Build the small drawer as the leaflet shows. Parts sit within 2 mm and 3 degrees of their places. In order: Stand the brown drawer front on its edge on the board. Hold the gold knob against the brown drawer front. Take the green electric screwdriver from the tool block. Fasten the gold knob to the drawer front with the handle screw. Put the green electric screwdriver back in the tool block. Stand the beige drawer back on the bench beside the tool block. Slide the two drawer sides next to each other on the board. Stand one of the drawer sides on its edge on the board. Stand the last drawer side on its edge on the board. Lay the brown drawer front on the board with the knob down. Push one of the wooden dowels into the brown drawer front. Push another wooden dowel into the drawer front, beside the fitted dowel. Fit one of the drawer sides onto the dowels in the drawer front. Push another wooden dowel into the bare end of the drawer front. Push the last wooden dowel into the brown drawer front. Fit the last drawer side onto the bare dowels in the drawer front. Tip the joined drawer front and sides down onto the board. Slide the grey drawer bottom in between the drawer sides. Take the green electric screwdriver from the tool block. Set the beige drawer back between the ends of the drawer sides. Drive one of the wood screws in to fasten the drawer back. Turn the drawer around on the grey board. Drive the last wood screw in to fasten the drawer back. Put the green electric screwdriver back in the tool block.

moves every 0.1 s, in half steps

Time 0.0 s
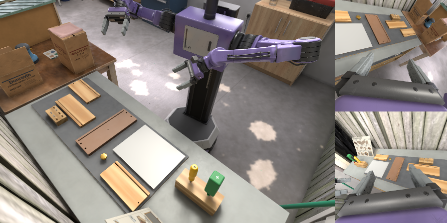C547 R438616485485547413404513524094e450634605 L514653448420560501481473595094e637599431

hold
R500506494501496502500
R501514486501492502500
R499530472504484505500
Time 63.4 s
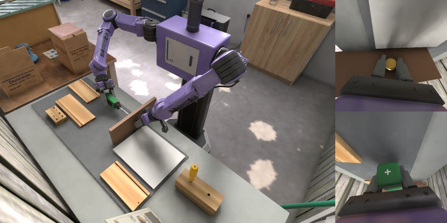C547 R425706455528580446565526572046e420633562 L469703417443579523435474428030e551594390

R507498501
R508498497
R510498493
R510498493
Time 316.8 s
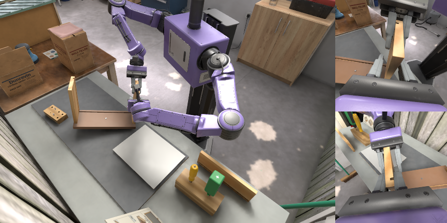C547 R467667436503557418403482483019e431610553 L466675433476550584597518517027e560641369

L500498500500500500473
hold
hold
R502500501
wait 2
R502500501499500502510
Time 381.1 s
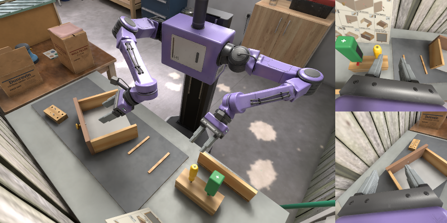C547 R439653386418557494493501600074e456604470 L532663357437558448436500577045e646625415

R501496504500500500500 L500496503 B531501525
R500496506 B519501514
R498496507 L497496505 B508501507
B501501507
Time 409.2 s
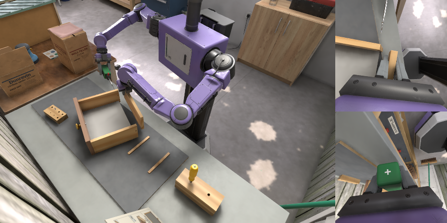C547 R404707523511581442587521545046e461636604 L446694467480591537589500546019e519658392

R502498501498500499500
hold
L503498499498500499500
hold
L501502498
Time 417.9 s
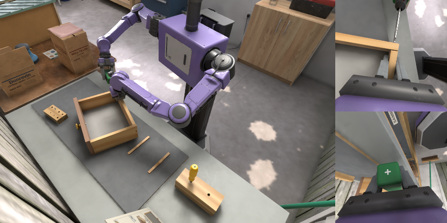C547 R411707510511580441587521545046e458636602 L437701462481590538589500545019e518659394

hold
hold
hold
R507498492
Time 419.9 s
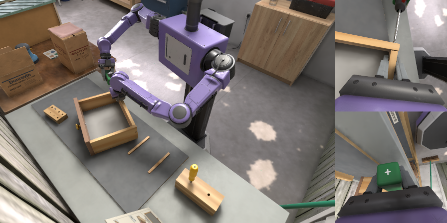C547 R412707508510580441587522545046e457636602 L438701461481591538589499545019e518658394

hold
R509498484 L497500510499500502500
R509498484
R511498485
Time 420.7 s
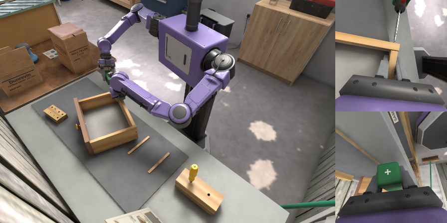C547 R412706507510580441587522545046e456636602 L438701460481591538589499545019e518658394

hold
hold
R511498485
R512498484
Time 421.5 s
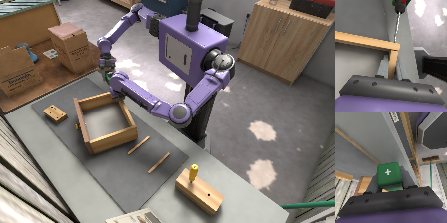C547 R413706507510580441586522545046e456636602 L438701460482591538589499545019e518658394

R512498484
hold
hold
hold
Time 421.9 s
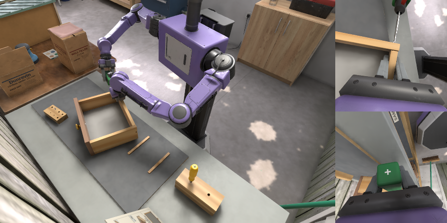C547 R413706506510580441586522545046e456636601 L438701460482591538589499545019e518658394

hold
R512498484
hold
hold
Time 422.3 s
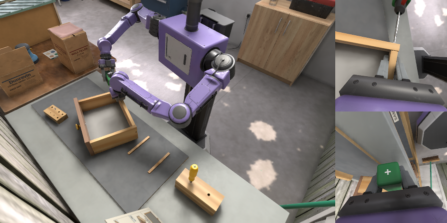C547 R413706506510580441586522545046e456636601 L438701460482591538589499545019e518658394

hold
hold
R513500485
hold
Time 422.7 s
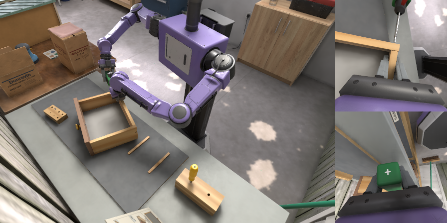C547 R413706506510580441586522545046e456636601 L438701460482591538589499546019e518658394

hold
R511498485
R512498484
hold
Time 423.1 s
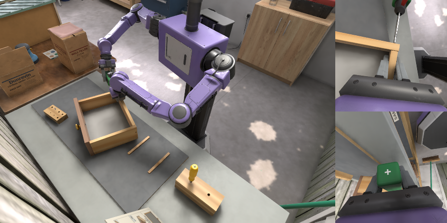C547 R413706506510580441586522545046e456636601 L438701460482591538589499545019e518658394

hold
hold
hold
R512498484
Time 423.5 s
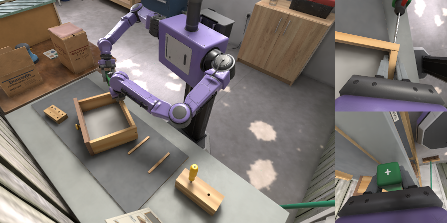C547 R413706505510580441586522545046e456636601 L438701460482591538589499546019e518658394

hold
hold
hold
R512500484
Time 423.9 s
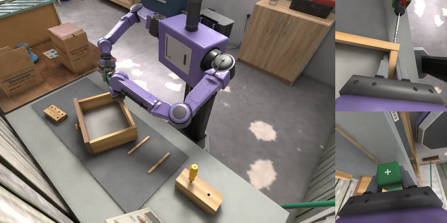C547 R413706505510580441586522545046e456636601 L438701460482591538589499545019e518658394

hold
hold
R513498485
hold
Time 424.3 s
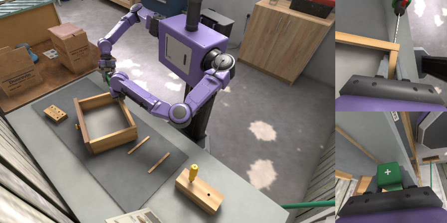C547 R413706505510580441586523545046e456636601 L438701460482591538589498545019e518658394

hold
hold
hold
hold
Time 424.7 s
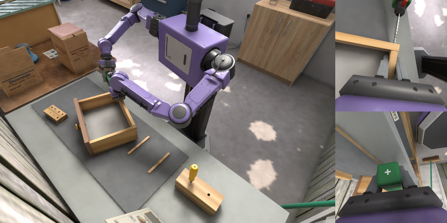C547 R414706505510580441586523545046e456636601 L438701460482591538589499546019e518658394

R512498484
hold
hold
hold
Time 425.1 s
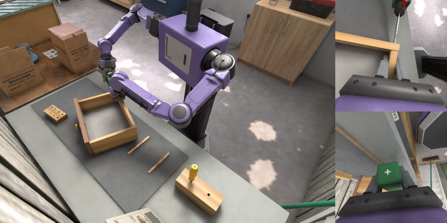C547 R414706505510580441586523545046e455636601 L438701460482591538589498546019e518658393

hold
hold
R513500485
hold
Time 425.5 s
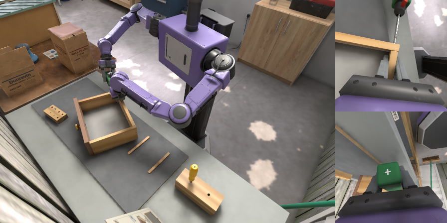C547 R414706505510580441586523545046e455636601 L438701460482591538589499545019e518658394

hold
hold
hold
hold
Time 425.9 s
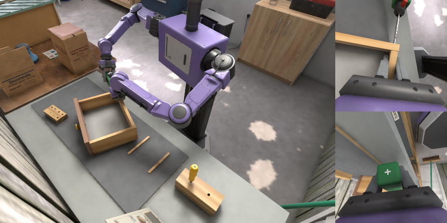C547 R414706505510580441586523545046e456636601 L438701460482591538589499545019e518658393

hold
R513498485
hold
hold
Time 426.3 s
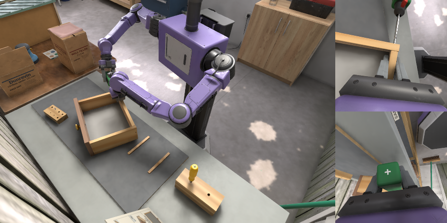C547 R414706504509580441586523545046e456636601 L438701460482591538589499545019e518658393

hold
hold
hold
hold
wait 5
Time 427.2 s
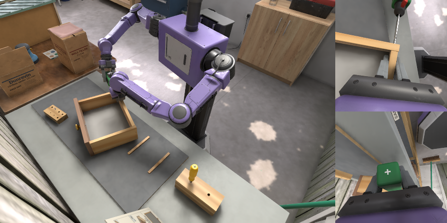C547 R414706504509580441586523545046e456636601 L438701460482591538589499545019e518658393

hold
R513500485
hold
hold
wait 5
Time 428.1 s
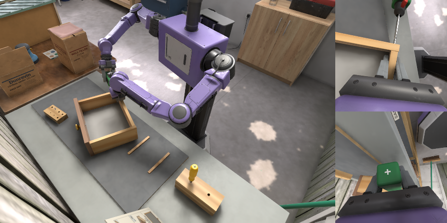C547 R414706504510580441586523545046e455636601 L438701460482591538589499545019e518658393

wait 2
R511498488
R508498493
R504498500
R499498511
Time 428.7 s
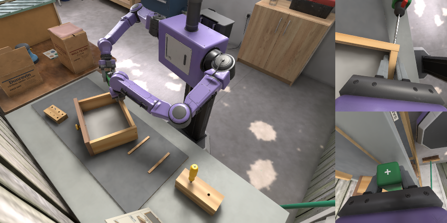C547 R414706505510580441587522545046e456636601 L438701460482591538589499545019e518658394

R492496523
R484490537
R478486547
R474484550
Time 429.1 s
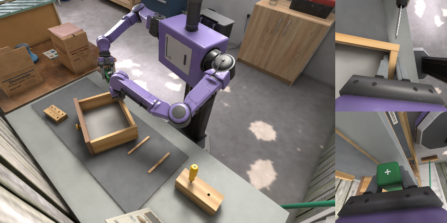C547 R411705511511580441587521545046e458636603 L437701461482591538589499546019e517658394

R478486543
R485490531
R492494518
hold
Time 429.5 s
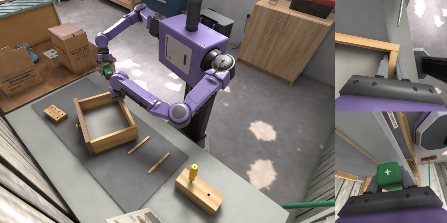C547 R408703517511580441587521545046e461637604 L437701461482591538589499546019e517658394

hold
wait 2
R501498498 L499500502 B500500498
R500498496 L500500500 B500500496
R499498493500498500500 L500500500498500503500 B500500493
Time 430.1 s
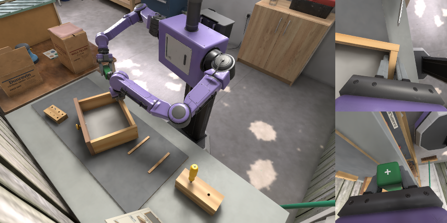C547 R408703517511580441587521545046e461637604 L437701461482591538589499546019e517658394

R498498492 L501500498 B500500491
R499498490498496499500 L502500496498500504500 B500500488
R499498486498496499500 L504500488499498502500 B500500486
R498498478500496500500 L506500485499498502500 B500500483
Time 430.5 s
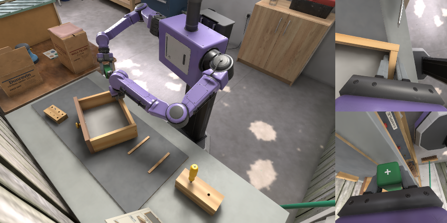C547 R408704519511580441588521544046e463636606 L436701464482591538589499545019e515659394

R496498473500494500500 L507500481499498502500 B500500482
R495498470500494500500 L508500479498498504500 B500500480
R494498466498492499500 L508500475498496504500e521510484 B500500479
R495498463498492499500 L511500472498494504500e524510482 B500500478
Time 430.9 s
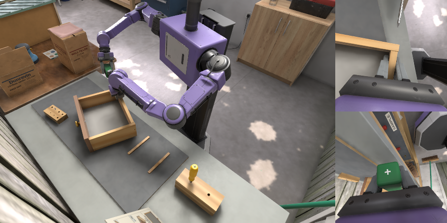C547 R408704521510580441588520542046e463635608 L436701465483591539590499543019e512659393

R494498458500490500500 L509500469499494502500 B500500477
R495496456500490500500 L511500468499494502500 B500500476
R493498454499490502500 L511500468499494502500 B500500476
R494498455497490501500 L511500466499494504500 B500500476
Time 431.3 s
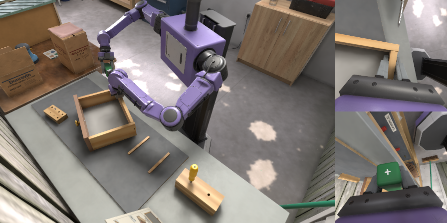C547 R409704523509580441589520542046e462633609 L436701466483590539590499543019e509660391

R494498453498490499500 L512500466499494504500 B500500477
R493496453500490500500 L512500466497494503500 B500500478
R493496451500490500500 L511500466497494501500 B500500479
R493498454500490500500 L511500466498494501500 B500500480
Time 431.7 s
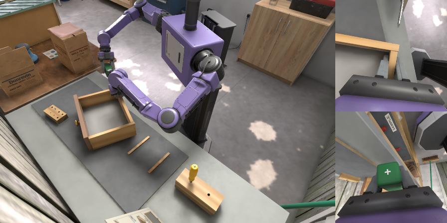C547 R409703523509580441589520541046e461631610 L436701466483590539590499543019e506660388

R494498457498490499500 L512500466498494501500 B500500482
R495498459498492499500 L511500468498494501500 B500500484
R495496462500492500500 L510500468498494501500 B500500486
R496496464500492500500 L510500467498496501500 B500500489
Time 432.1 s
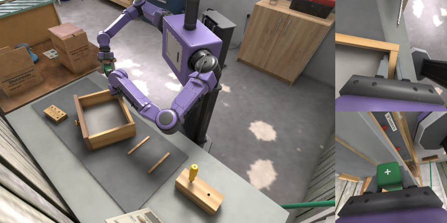C547 R408704522510580441589520542046e459629609 L436701466483590539590499543019e505660386

R498496467 L509500469498496501500 B500500491
R496498470500494502500 L506500473498494502500 B500500494
R497498477 L505500479 B500500496
R498498483500496500500 L504500482500494502500
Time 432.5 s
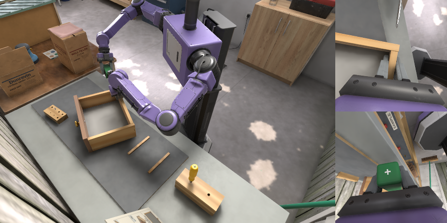C547 R408704519510580441588521543046e457628607 L436701464483591539590499543019e505659384

R499496485 L503500486
R501496488498498500500 L502500488500494502500
hold
R500498498
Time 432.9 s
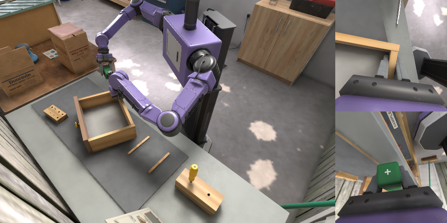C547 R408704517511580441587521545046e456628606 L437701463482591538590499544019e506659383

L501500494
hold
hold
L501500496
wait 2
R498490500501496504500 L494498501498494500500
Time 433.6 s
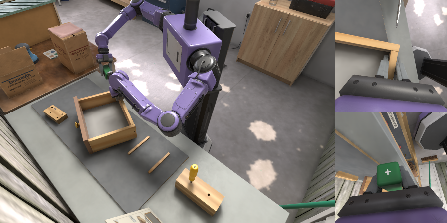C547 R408704517511580441587521545046e456628606 L437701462482591538590499544019e507659383

R493480503502492509500 L485498505500488500500
R487462503504486517500 L469498510500474500500
R480452506507482524500 L458498514500464500500
R476442505510478531500 L448498513500456502500
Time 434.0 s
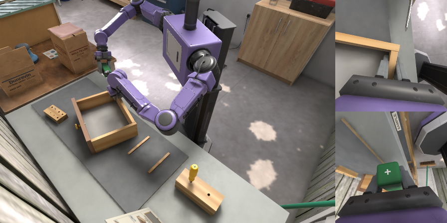C547 R405698518508582444581528552046e456626606 L433701464479591536584498554019e504660385

R477440503511476533500 L445498511498454502500
R476442497511476535500 L441498506498454502500
R477448491509476535500 L441498500498454502500
R477452485509476533500 L442498496498454502500
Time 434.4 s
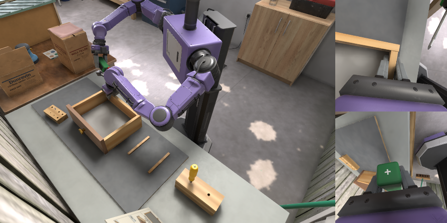C547 R401688518497587450564539565046e457623606 L422701466470591528565498576019e498660391

R477454483509474533500 L442498492498454502500e477506532
R477454481511474533500 L445498488498454502500
R478454479511474535500 L446498484498454502500
R476454479509476535500 L447498479498454502500
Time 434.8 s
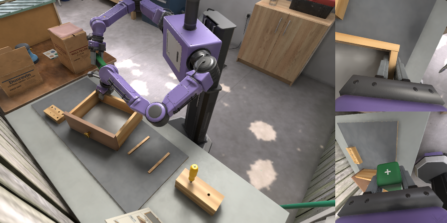C547 R396680514486588455543546578046e455620604 L411701464463591518541498591019e493661397

R475454474509476535500 L448498475498454502500
R474458470509476533500 L451498471498454502500
R471462463511476533500 L453498470498454502500
R470464459511474533500 L457498464498454502500
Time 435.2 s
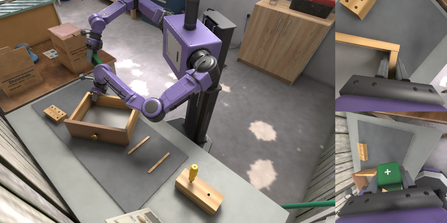C547 R391673509474587458520547586046e453616601 L402701459459591507513499599019e489659402

R468464456509474535500 L459498461498454502500
R467464454509474535500 L462498457498454500500
R467466454509476535500 L464498456498454500500
R467464454509476535500 L467498452498454500500
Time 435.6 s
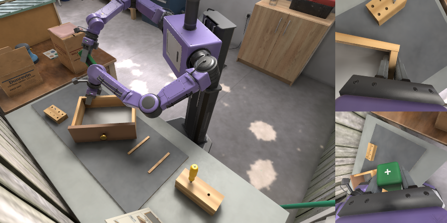C547 R385667501462583458495543590046e448612595 L394701452458591495485499599019e486657407

R467466452511476535500 L472498451498454500500
R465466445511476535500 L476498448498454500500
R460470436511474533500 L481498447498454500500
R456474427509474533500 L484498441498452500500e490492520
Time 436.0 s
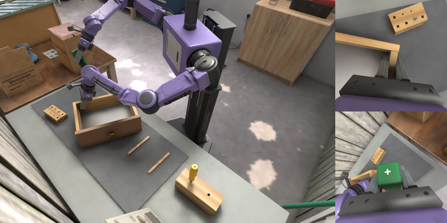C547 R378661491451576457473533590046e444608587 L389701442461591483458499591019e484655410

R452476418509474533500 L488498442498452500500
R451478412509476535500 L490498441498454500500
R450478410509476535500 L494498440498454500500
R448480407509478533500 L501500439498454500500
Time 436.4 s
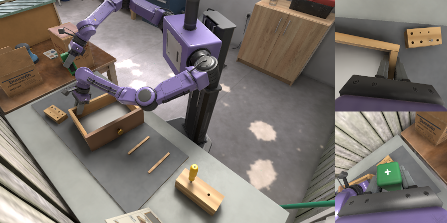C547 R370658477444569454455521587046e439606574 L387701433466591474436499577019e482653413

R447484405510478531500 L505500438498454498500
R444488400507482526500 L509500439498454498500
R440494397506484522500 L513500439498454498500
R441502402505488515500 L518500443498454498500
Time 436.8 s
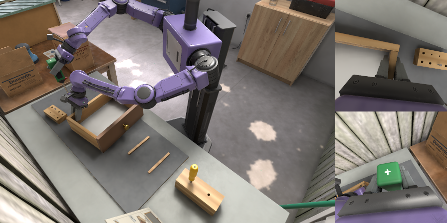C547 R360656459439561450441507581046e434608556 L387701421475590465417499556019e481651414

R445508411503492513500 L522500443500454498500
R456514427500496508500 L527500442500452498500
R465520445 L530500445500452498500
R475518464500500502500 L533500450500454498500
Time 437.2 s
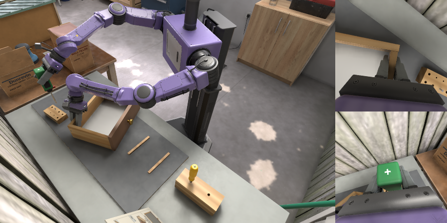C547 R349658442437558448436501577046e434616538 L392701410487590459404498526019e481649413

R484514478 L532500456500458498500
L528500465500468498500
L521500476500476498500
L513500488500486498500
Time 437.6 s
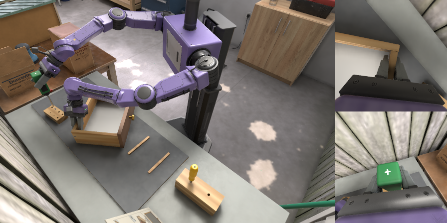C547 R347660439437557448437500577046e434619533 L397701403496590457400498506019e481648410

L507500495
hold
hold
hold
R500500500 L502500498500496498505
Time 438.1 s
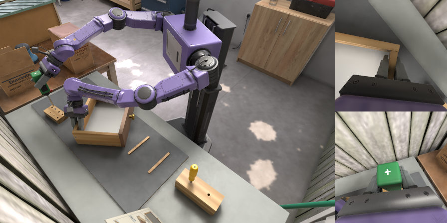C547 R347660439437557448437500577046e434619533 L397701402497590457400498504019e481648410

R500504500 L502500498502496498513
R500510500500498500500
R502512500 L502498500500498500513
R502512502
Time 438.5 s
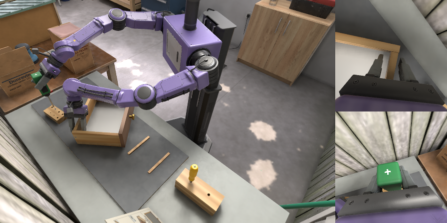C547 R347662439437557448436500577046e434620533 L397701402498591458400499503045e481648410

R502510502502500502500 L502496502
R502510502 L503488507
R502508500 L502476511
R502506500 L502460519
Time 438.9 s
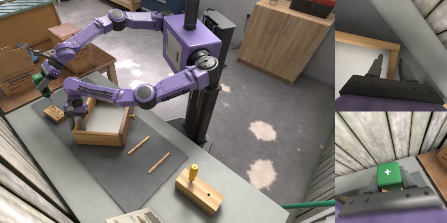C547 R347664439437557448436499577046e434620533 L397700403498591458400499502045e481647410

R502506500 L503448525
L502442527
L500444527
R500506500500500498500 L502456521
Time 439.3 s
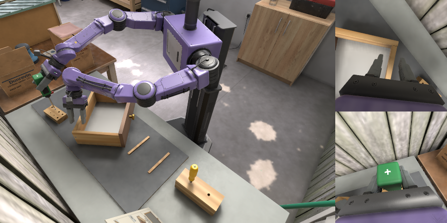C547 R347664439436557448436499577046e434620533 L398689407497590457400498503045e480642409

L501470516
L500484508e497498505
hold
L500500500
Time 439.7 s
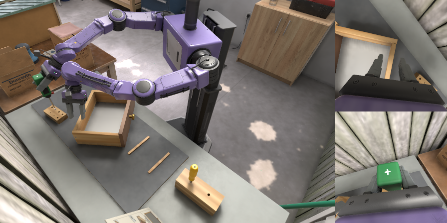C547 R347665439437557448436500577046e434621533 L398685410498591458400499503045e480641410

hold
hold
hold
hold
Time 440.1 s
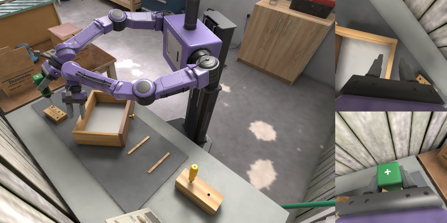C547 R347665439437557448436500577046e434621533 L398685410498591458400499503045e480641410

L498498500
hold
hold
hold
